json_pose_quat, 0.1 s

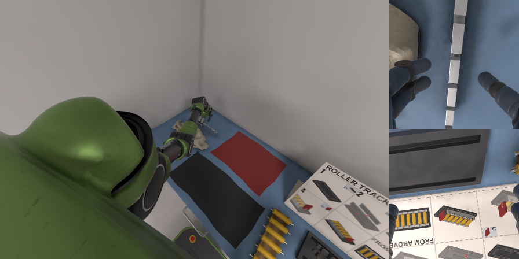R 408 -341 942, 50 0 -87, 8 100 4, 126, tips 0 -75 146, 12 74 147, -12 74 147. L 695 509 863, 0 0 -100, 100 -6 0, 53, tips 0 36 146, 12 -34 147, -12 -34 147. Base. Head 43 49. Camera 91 55 1645, 48 45 -75, 68 -73 0
{"right": {"position": [0.408, -0.341, 0.942], "rotation": [0.258, 0.044, 0.965, 0.011], "gripper": 0.126, "thumb": [0.000, -0.075, 0.146], "index": [0.012, 0.074, 0.147], "middle": [-0.012, 0.074, 0.147]}, "left": {"position": [0.695, 0.509, 0.863], "rotation": [0.001, -0.727, -0.686, -0.001], "gripper": 0.053, "thumb": [0.000, 0.036, 0.146], "index": [0.012, -0.034, 0.147], "middle": [-0.012, -0.034, 0.147]}, "base": [0.000, 0.000, 0.000], "head": [0.750, 0.850]}

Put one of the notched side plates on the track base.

{"right": {"position": [0.408, -0.342, 0.942]}, "left": {"position": [0.695, 0.509, 0.855], "gripper": 0.044, "thumb": [0.000, 0.031, 0.146], "index": [0.012, -0.029, 0.147], "middle": [-0.012, -0.029, 0.147]}}
